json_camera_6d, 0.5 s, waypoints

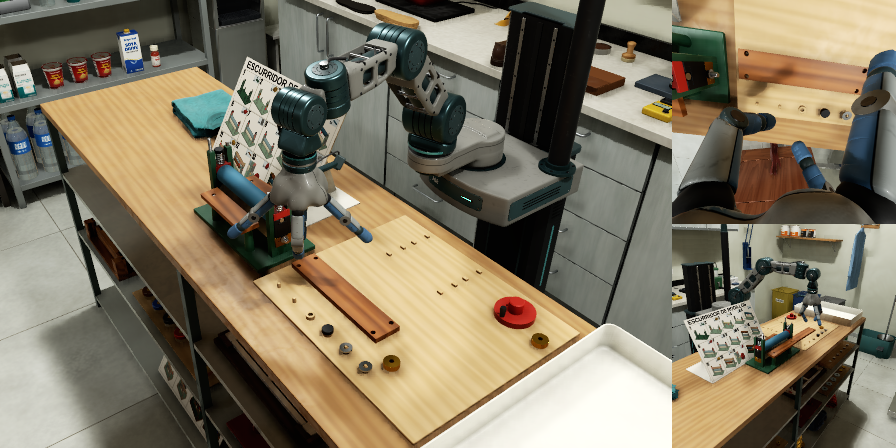R -68 33 1224, -3 84 54, -2 54 -84, 38, tips 0 -28 158, 124 0 138, 0 29 158, -124 0 139. Base. Camera 875, 0 -83 -56
{"arm": {"position": [-0.068, 0.033, 1.224], "rotation": [0.999, 0.035, -0.004, -0.022, 0.543, -0.840], "gripper": 0.038, "thumb": [0.000, -0.028, 0.158], "index": [0.124, 0.000, 0.138], "middle": [0.000, 0.029, 0.158], "ring": [-0.124, 0.000, 0.139]}, "base": [0.000, 0.000, 0.000]}

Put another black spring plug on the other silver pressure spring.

{"arm": {"position": [-0.016, 0.166, 1.202], "rotation": [0.964, 0.149, -0.222, -0.267, 0.539, -0.799], "gripper": 0.038, "thumb": [0.000, -0.028, 0.158], "index": [0.124, 0.000, 0.138], "middle": [0.000, 0.028, 0.158], "ring": [-0.124, 0.000, 0.139]}, "base": [0.000, 0.000, 0.000]}
